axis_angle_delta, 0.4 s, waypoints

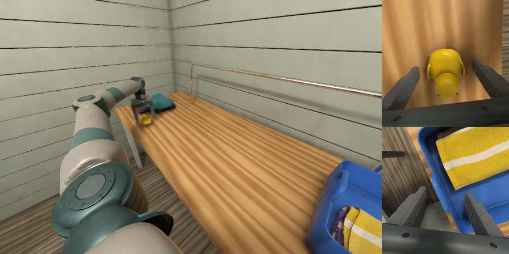R 589 -426 240, 1 -1 -100, 51 86 0, 77. L 369 880 34, 0 0 -100, -100 0 0, 105. Base. Head 50 34. Camera 110 69 506, 53 63 -56, 77 -64 0

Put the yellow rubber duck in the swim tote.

right position: -5.0 -1.7 0.3; rotation: 0.07 0.09 -0.99 5.9; gripper: 8.0
left position: 0.0 0.0 -1.3
base: 0.0 0.0 0.0
